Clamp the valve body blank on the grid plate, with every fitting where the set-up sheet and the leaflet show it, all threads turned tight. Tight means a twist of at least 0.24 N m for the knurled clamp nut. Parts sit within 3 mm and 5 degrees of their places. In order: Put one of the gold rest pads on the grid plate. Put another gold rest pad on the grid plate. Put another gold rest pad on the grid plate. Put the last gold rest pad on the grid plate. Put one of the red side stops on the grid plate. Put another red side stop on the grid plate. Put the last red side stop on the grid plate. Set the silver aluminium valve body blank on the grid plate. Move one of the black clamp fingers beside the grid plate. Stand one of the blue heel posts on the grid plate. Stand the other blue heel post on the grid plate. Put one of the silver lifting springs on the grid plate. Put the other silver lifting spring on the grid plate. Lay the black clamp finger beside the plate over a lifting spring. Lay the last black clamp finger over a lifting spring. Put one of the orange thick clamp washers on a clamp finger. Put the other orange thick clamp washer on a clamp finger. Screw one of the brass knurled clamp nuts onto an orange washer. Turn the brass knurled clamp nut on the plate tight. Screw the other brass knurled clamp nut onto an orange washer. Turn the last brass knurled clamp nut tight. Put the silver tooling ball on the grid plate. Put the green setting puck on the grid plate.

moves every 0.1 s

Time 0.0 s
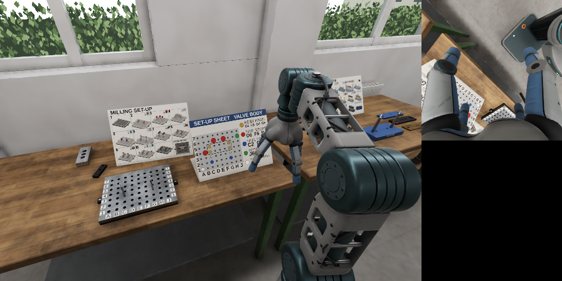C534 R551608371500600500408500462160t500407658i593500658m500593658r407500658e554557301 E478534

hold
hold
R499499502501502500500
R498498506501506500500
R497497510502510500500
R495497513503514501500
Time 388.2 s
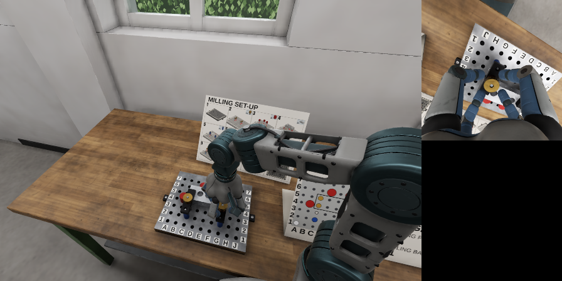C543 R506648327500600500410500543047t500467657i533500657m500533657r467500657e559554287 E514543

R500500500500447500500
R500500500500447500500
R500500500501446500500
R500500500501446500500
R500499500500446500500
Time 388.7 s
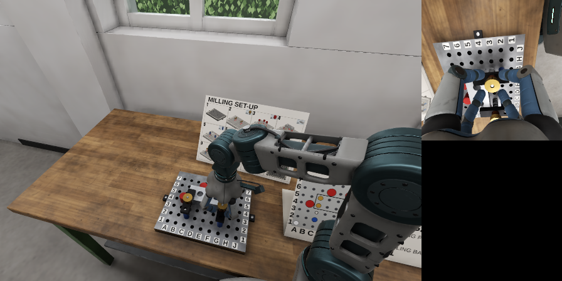C543 R506648327500600500415500447047t500467657i533500657m500533657r467500657e559554287 E514543

R500500500500446499500
R500500500500448499500t500505500i495500500m500494500r505500500
R500500499500458500500t500511500i489500500m500489500r511500500
R500500500500470500500t500506500i495500500m500495500r505500500
R501500500501483500500t500504499i494500498m500494498r506500498
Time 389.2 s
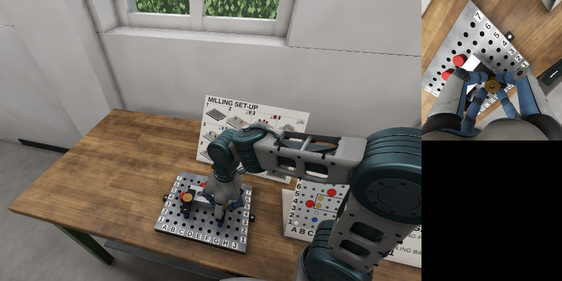C543 R506648327500600500475500403032t500475657i526500657m500526658r474500657e558554287 E514543

Rt500507497i488500495m500487495r512500495
Rt500512495i482500492m500480491r519500492
Ri483500492m500481491r517500492
R500499500500503500500
R500499500500517500500
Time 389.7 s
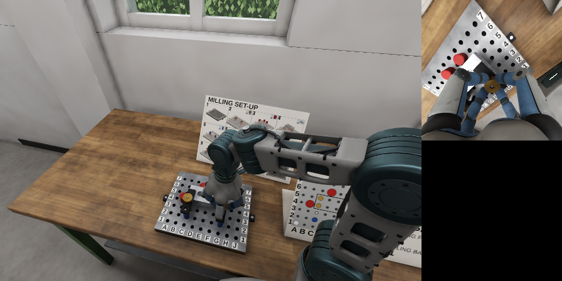C543 R506648327500600500473501404026t500478656i523500656m500523657r478500656e559554287 E514543

R500499500500533500500
R500499500500545500500
R500499500500551501500
R500499500500553501500
R499499501500554500500
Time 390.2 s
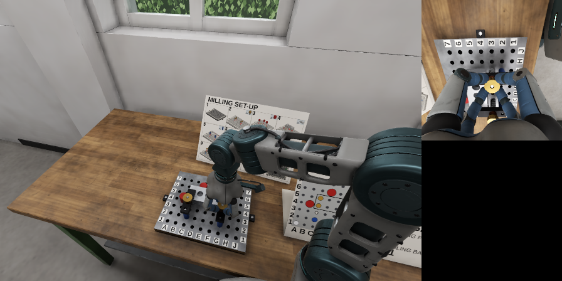C543 R506648327500600501409500459026t500478656i523500656m500523657r478500656e559554286 E514543

R499499501499554500500
R499499501500554500500
R499499501500553500500
R499499501500553501500
R499499501500554501500
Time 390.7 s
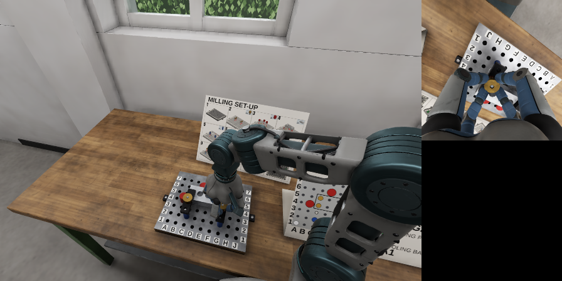C543 R506648327500600500416500555026t500478656i523500656m500523657r478500656e558554287 E514543

R499499501500554500500
R499499501500554500500
R499499501501554500500e503503500
R499499501501554501500
R500499501501554501500
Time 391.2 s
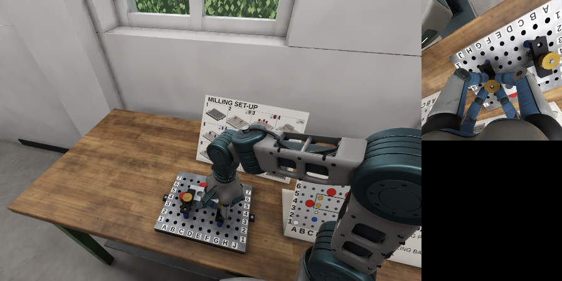C543 R506648327500600500501500600026t500478656i523500656m500523656r478500656e558555287 E514543

R499500502500554501500
R499499501500554501500
R500499501500554501500
R500500501500553500500
R500499501500553500500
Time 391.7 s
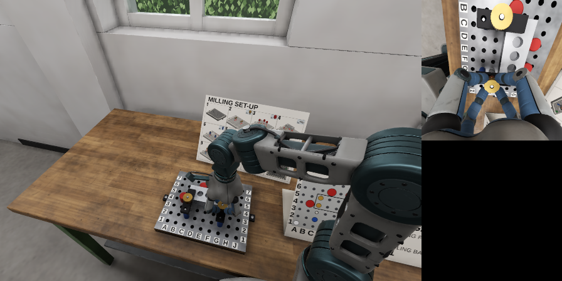C543 R506648327500600500584500554026t500478656i522500656m500523656r478500656e559554287 E514543

R500499501500554500500
R500500501501554500500
R500500501501552500500t500507497i488500495m500487494r512500495
R500499501500543500500t500502499i496500498m500496498r504500498
R500499501500531500500t500499500i501500500m500501500r499500500
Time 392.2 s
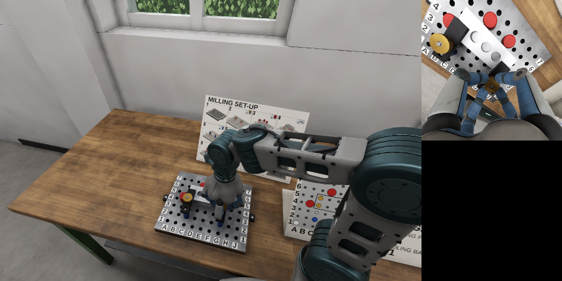C543 R506648327500600500595500468027t500477656i523500656m500524657r477500656e559554287 E514543

R500500501500517500500t500497500i503500500m500503500r497500500
Rt500495500i505500500m500504500r496500500
Rt500491500i509500500m500508500r492500500
Rt500493501i507500501r492500501
Rr495500501
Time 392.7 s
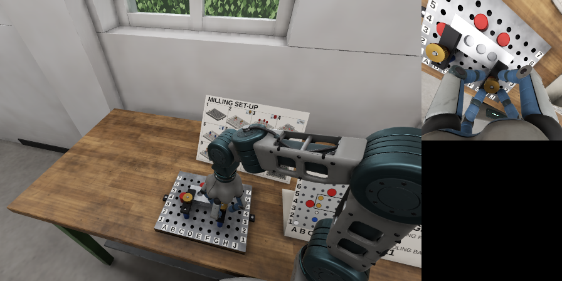C543 R506648327500600500591500459045t500468657i531500656m500532657r468500657e558554287 E514543

R500500500500497500500t500498501i502500501
R500500500500483500500
R500500500500468500500
R500500500500456500500
R500499500500450500500
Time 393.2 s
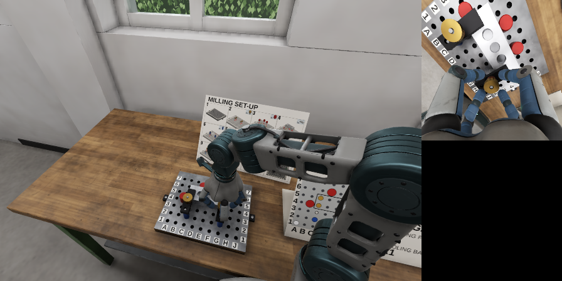C543 R506648327500600500600500510047t500467658i533500657m500533657r467500657e558554287 E514543

R500499500500447500500
R501500500500447500500
R501500500500447500500
R500500500500447500500
R500500500500447500500
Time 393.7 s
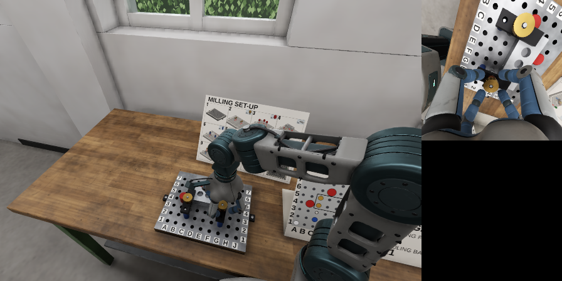C543 R506648327500600500547500588047t500467658i533500657m500533657r467500657e559554287 E514543

R500500500500447500500
R500500500500447500500
R500500500500447500500
R500500500500447500500
R500500500500446499500
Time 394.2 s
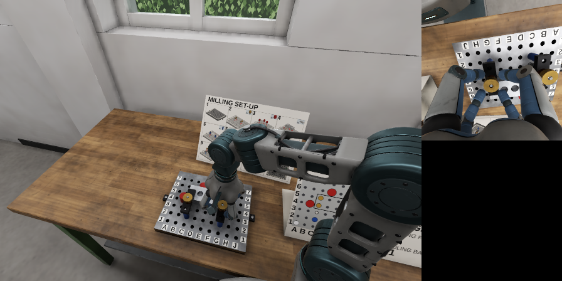C543 R506648327500600500461500592047t500467658i533500657m500533657r467500657e559554287 E514543

R500500500500446499500
R500500500500447500500
R500500500500447500500
R500500500500447500500
R500500500500447500500
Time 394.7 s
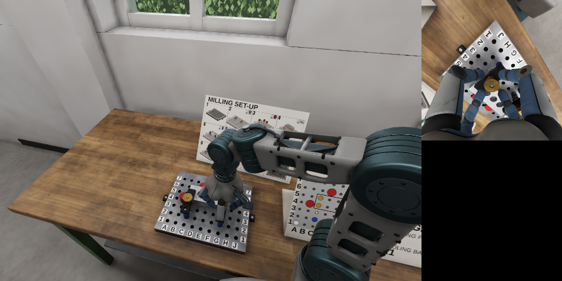C543 R506648327500600500400500507047t500467658i533500657m500533657r467500657e558554287 E514543

R500500500501447500500
R500500500501447500500
R500500499500447500500
R500500500500447499500
R501499500500449499500t500506500i495500500m500495500r506500500
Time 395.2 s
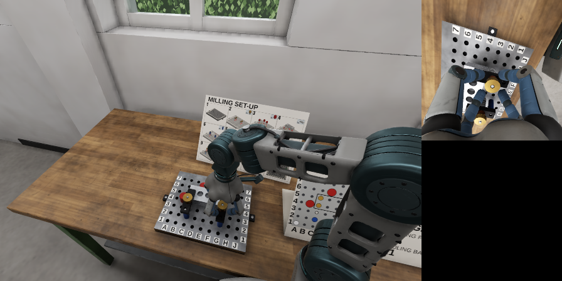C543 R506648327500600500432500427047t500467658i533500657m500533657r467500657e558554287 E514543

R500499500500458500500t500511500i489500500m500489500r511500500
R500500500500469500500t500508500i492500500m500492500r508500500
R500500500500484500500t500504498i494500498m500494498r506500498
R500500500500495500500t500508496i488500495m500488495r512500495
R500500500t500512494i482500491m500482491r518500491
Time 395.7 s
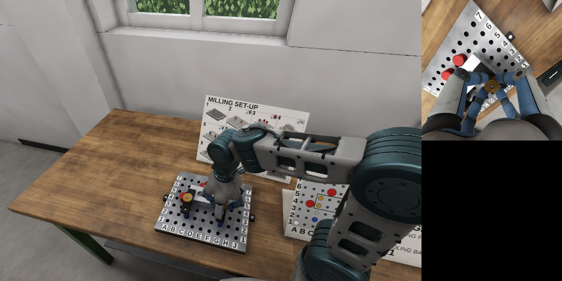C543 R506648327500600500474500404026t500479656i523500656m500523656r478500656e558554287 E514543

Rt500507498i488500495m500488495r512500495
R500499500501503500500
R500499500501517500500
R500500500500533500500
R500500500500544500500t500507497i487500495m500488495r512500495
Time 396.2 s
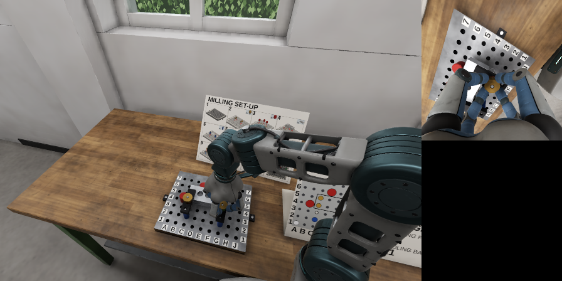C543 R506648327500600500443501418025t500479656i523500656m500523656r478500656e558554287 E514543

R500500500500550500500t500508496i485500493m500486493r514500493
R500500500500553501500t500509495i483500492m500484492r516500492
R499500500500554501500t500510495m500483492r517500492
R499500500500554500500i483500491
R499500500500554500500r516500492
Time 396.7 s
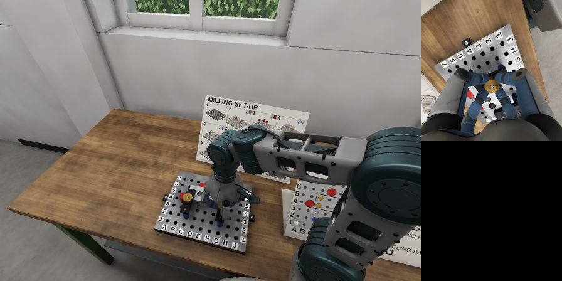C543 R506649327501600500400501502024t500479656i522500656m500522656r479500656e558554287 E514543

R499500500500554501500
R499500501500554501500
R499500501500554500500
R499500501500553500500
R499500501500553501500e502502502
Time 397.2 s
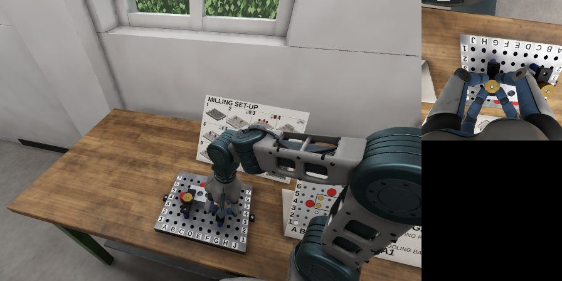C543 R506649327501600500447500585024t500479656i522500656m500522656r479500656e558554286 E514543

R499500501500554501500
R499499501500554501500
R499500501500554500500
R499500501501554501500
R499500501501554501500
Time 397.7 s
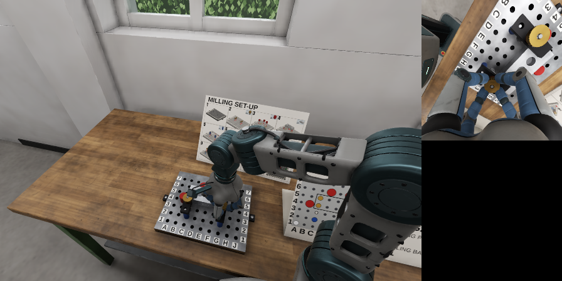C543 R506649327500600500543500590024t500479656i522500656m500522656r479500656e558554287 E514543

R499500502500554500500
R500500502500554500500
R500500502500554501500
R500500501500554501500
R500500501500554500500
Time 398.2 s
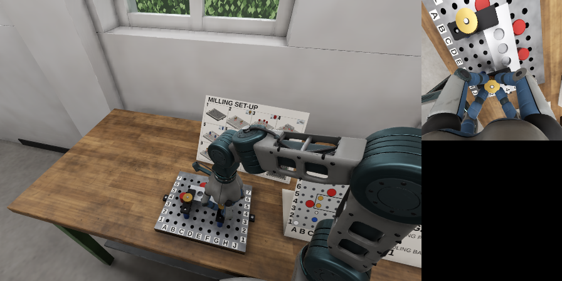C543 R506649327500600500599500512024t500479656i522500656m500522656r479500656e558554287 E514543

R500500501501552500500t500507497i487500494m500488494r513500494
R500500501501543500500t500502499i496500498m500496498r504500498
R500500501500531500500t500499500i501500500m500501500r499500500
R500500501500516500500t500497500i503500500m500503500r497500500
R500500501500505500500t500495500i505500500m500504500r495500500
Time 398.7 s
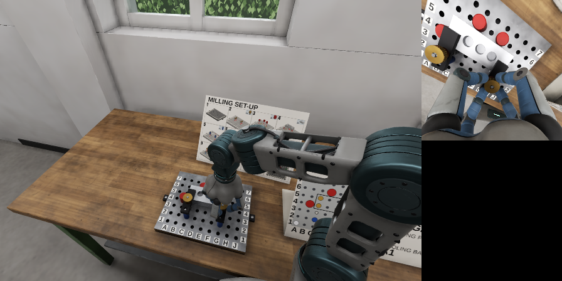C543 R506649327500600500590500456030t500476656i524500656m500525656r475500657e558554287 E514543

Rt500491500i508500500m500508500r491500500
Rt500492501i507500501m500507501r492500501
Ri505500501
R501500500500497500500t500498501
R501500500500484500500
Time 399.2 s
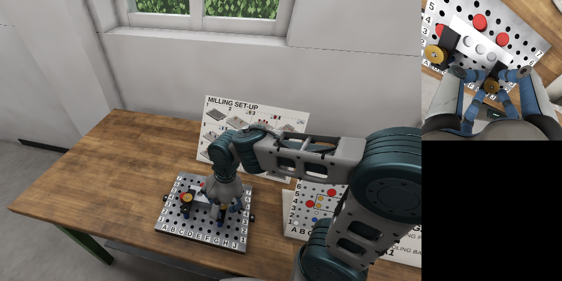C543 R506649327500600500592500460046t500468657i532500657m500532657r467500657e558554287 E514543

R500500500500468500500
R500500499500456500500
R500500500500450500500i501500500
R500500500500448500500
R500500500500448500500
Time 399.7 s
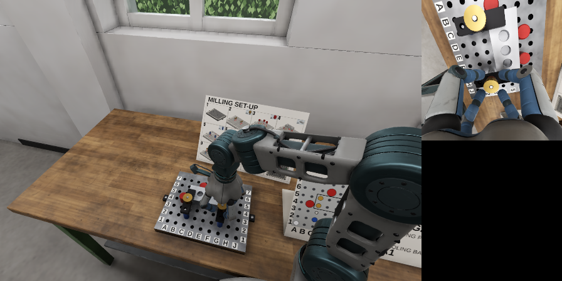C543 R506649327500600500590500543046t500467657i533500657m500532657r467500657e558554287 E514543

R500500500500448500500
R500499500500448500500
R500499500500448500500
R500500500500448500500
R500500500500448500500
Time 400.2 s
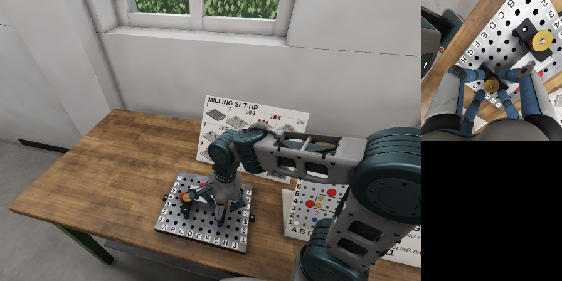C543 R506649327500600500516500599046t500467657i533500657m500532657r467500657e558554287 E514543

R500500500500448500500
R500500500500448500500
R500500500501448500500
R500500500501448500500
R500500500500449499500
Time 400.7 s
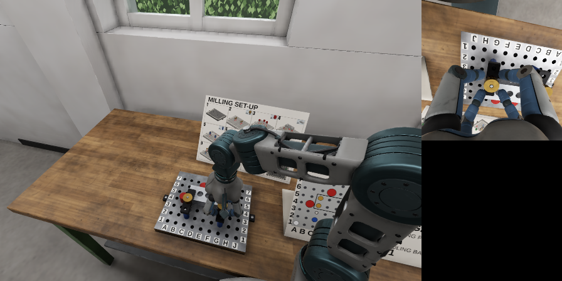C543 R506649327500600500427500569046t500467657i533500657m500532657r467500657e559554287 E514543

R500500500500449499500
R500500500500448500500
R500500500500448500500
R500500500500448500500
R500500500500448500500
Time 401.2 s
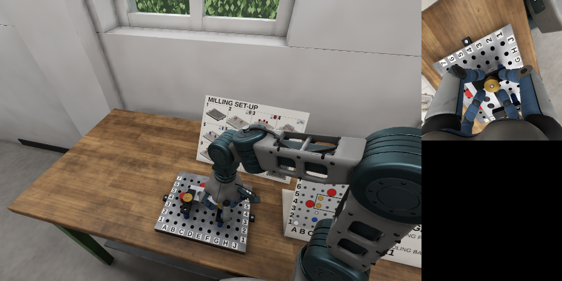C543 R506649327500600500402500479046t500467657i533500657m500532657r467500657e558554287 E514543

R500500500501448500500
R500500500501448500500
R500500500500450499500t500505500i495500500m500495500r506500500
R500499500500459499500t500504500i497500500m500497500r503500500
R500499500500470500500t500504499i493500498m500493498r507500498
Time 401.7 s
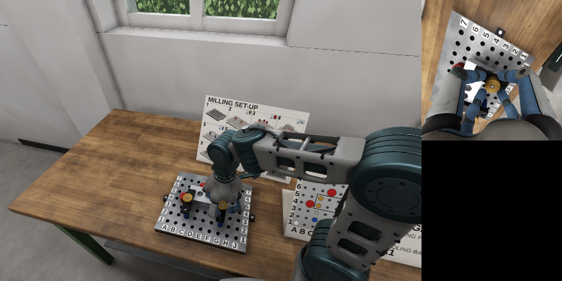C543 R506649327500600500452500412039t500471657i530500657m500529657r471500657e558554287 E514543

R500500500500483500500t500504500i496500500m500496500r505500500
hold
R500500500t500503501i498500501m500498501r503500501
Rt500504500i496500500m500496500r504500500
Rt500504500i496500500m500496500
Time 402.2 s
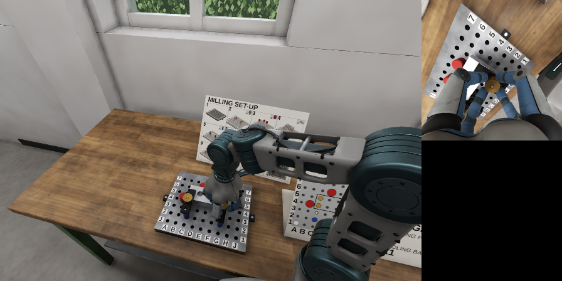C543 R506649327500600500461500408029t500477657i525500657m500524657r477500657e558554287 E514543

Rt500502499i497500499m500497499r504500499
R500500500500509500500t500506497i490500495m500490495r510500495
R500500500500525500500t500510495i483500492m500483492r517500492
R500500500500539500500t500511495i482500491m500482491r518500491
R500499500501547500500
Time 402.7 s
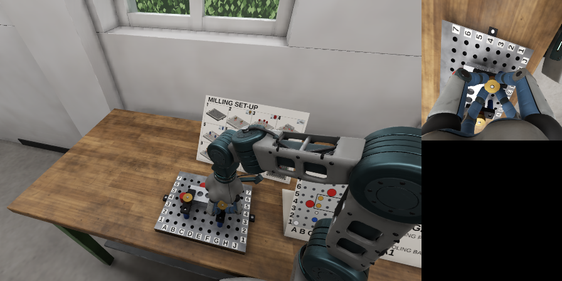C543 R506649327500600500427500432025t500479656i523500656m500522656r479500657e558554287 E514543

R500499500501551500500
R500500500500552501500
R500500500500552501500
R500499500500552500500
R499499500500552500500e501503501
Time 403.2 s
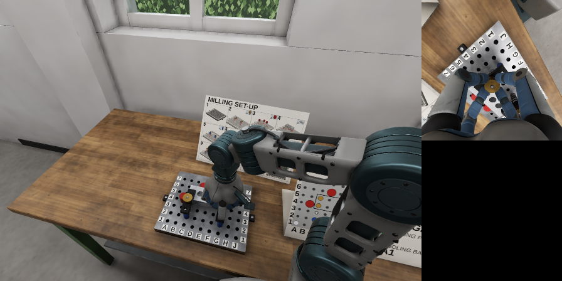C543 R506649327501600500402501522024t500479656i523500656m500522656r479500657e558554287 E514543

R499499500500552501500
R499499500500551501500
R499500500499551500500
R499499500500552500500
R499499501500552501500
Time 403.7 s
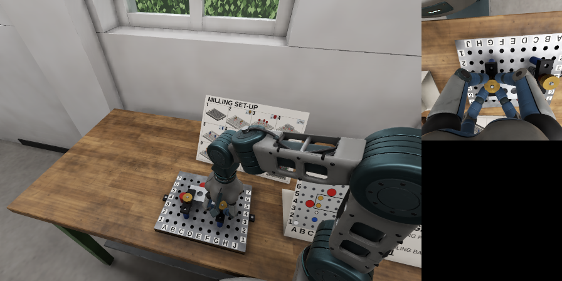C543 R506649327501600500462500592024t500479656i522500656m500522656r479500657e558554287 E514543

R499500501500552501500
R499500501500552500500
R499499501500552500500
R499499501501552500500
R499500501501552501500
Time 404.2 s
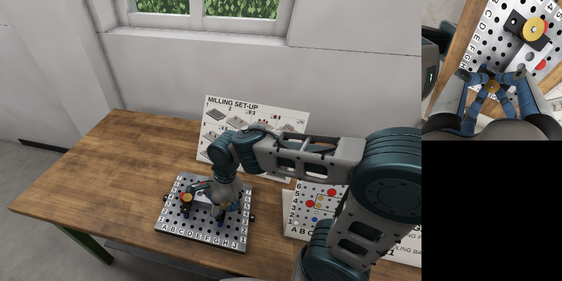C543 R506649327501600500554500584024t500479656i522500656m500522656r479500657e558554287 E514543

R499500501501552501500
R499499501500552500500
R500500502500552500500
R500500502500552500500
R500499501501552500500
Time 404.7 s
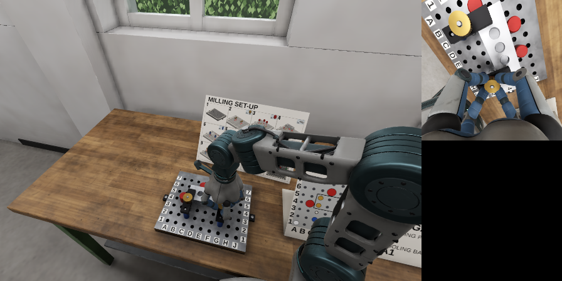C543 R506649327500600500600500503024t500479656i522500656m500522656r479500657e558554287 E514543

R500500501501547500500t500505498i492500496m500491496r509500496
R500500501500537500500t500499500i499500500m500499500r499500500
R500499501500524500500t500498500i502500500m500502500r498500500
Rt500496500i504500500m500504500r496500500
R500500500500502500500t500491500i509500500m500508500r491500500
